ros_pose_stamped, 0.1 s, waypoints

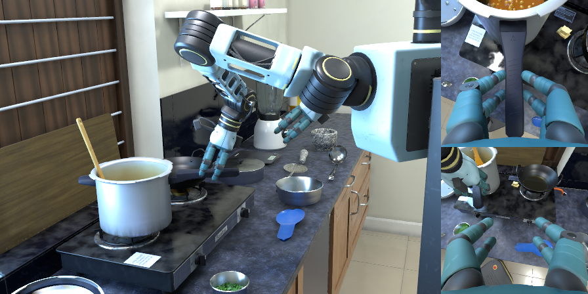R 441 131 1168, 43 60 -67, 81 -58 0, 66, tips 19 -41 131, 19 41 131, -19 41 131, -19 -41 131. L 438 367 1083, 15 37 -91, 93 -38 0, 22, tips 19 18 130, 19 -20 131, -19 -20 131, -19 19 131. Camera -782 806 1505, 90 -35 -26, -37 -93 -3
right_pose: {position: {x: 0.4411, y: 0.1309, z: 1.1684}, orientation: {x: -0.812, y: -0.419, z: -0.361, w: 0.186}}
right_gripper: {position: 0.0656}
right_thumb: {thumb_x: 0.0186, thumb_y: -0.0411, thumb_z: 0.1312}
right_index: {index_x: 0.0186, index_y: 0.0407, index_z: 0.1308}
right_middle: {middle_x: -0.0186, middle_y: 0.0406, middle_z: 0.1313}
right_ring: {ring_x: -0.0186, ring_y: -0.0406, ring_z: 0.1311}
left_pose: {position: {x: 0.4377, y: 0.3669, z: 1.0831}, orientation: {x: -0.812, y: -0.546, z: -0.172, w: 0.114}}
left_gripper: {position: 0.0225}
left_thumb: {thumb_x: 0.0187, thumb_y: 0.0182, thumb_z: 0.1304}
left_index: {index_x: 0.0186, index_y: -0.0204, index_z: 0.1310}
left_middle: {middle_x: -0.0186, middle_y: -0.0201, middle_z: 0.1306}
left_ring: {ring_x: -0.0186, ring_y: 0.0194, ring_z: 0.1306}

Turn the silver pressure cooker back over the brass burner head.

right_pose: {position: {x: 0.4402, y: 0.1313, z: 1.1687}, orientation: {x: -0.810, y: -0.421, z: -0.363, w: 0.186}}
right_middle: {middle_x: -0.0186, middle_y: 0.0407, middle_z: 0.1311}
right_ring: {ring_x: -0.0186, ring_y: -0.0409, ring_z: 0.1311}
left_pose: {position: {x: 0.4184, y: 0.3767, z: 1.0832}, orientation: {x: -0.843, y: -0.495, z: -0.181, w: 0.107}}
left_gripper: {position: 0.0076}
left_thumb: {thumb_x: 0.0186, thumb_y: -0.0107, thumb_z: 0.1154}
left_index: {index_x: 0.0186, index_y: 0.0222, index_z: 0.1042}
left_middle: {middle_x: -0.0186, middle_y: 0.0210, middle_z: 0.1049}
left_ring: {ring_x: -0.0186, ring_y: -0.0209, ring_z: 0.1049}
